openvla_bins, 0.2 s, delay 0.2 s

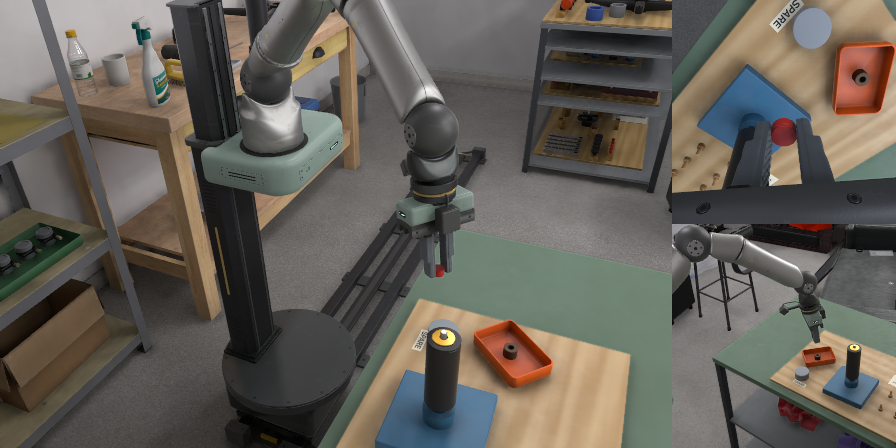R 162 67 930, 12 90 41, 91 -26 31, 19. Base. Camera 801, -5 -84 -54

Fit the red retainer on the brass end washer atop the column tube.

125 144 94 128 128 128 24 128 128 128
